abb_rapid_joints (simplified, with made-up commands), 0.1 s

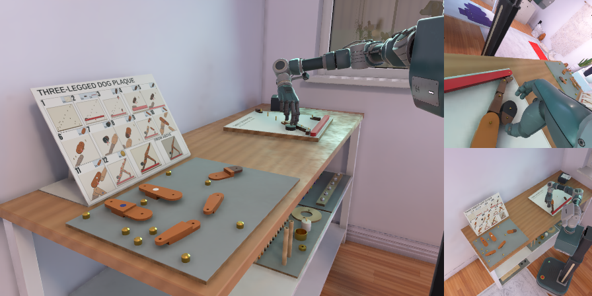R joints 46 83 -56 71 121 -97 -120, 365 -505 61, 1 1 -100, -26 97 0, 64, tips 15 7 125, 24 86 126, 6 87 126, -10 40 65, -22 40 59. Torso joints 653. Base. Camera 492 859 368, 11 -95 -31, -99 -11 0
MoveAbsJ [45.6,83.4,-56.0,71.3,121.0,-96.8,-120.0], v10, fine, tool0;
g_MoveTo 64.3;
Set_thumb [15.4,7.2,124.6];
Set_index [23.6,86.3,125.6];
Set_middle [6.2,86.5,125.6];
Set_ring [-10.2,40.0,65.2];
Set_little [-21.9,39.7,58.9];
Set_torso [653.0];
Set_base [0.0,0.0,0.0];

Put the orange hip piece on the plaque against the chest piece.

MoveAbsJ [51.3,81.8,-58.0,78.4,120.4,-96.7,-112.7], v300, fine, tool0;
Set_thumb [15.4,7.5,124.6];
Set_index [23.5,86.4,125.6];
Set_ring [-10.2,40.0,65.3];
Set_little [-20.9,38.7,59.8];
Set_base [-0.1,-0.1,0.0];
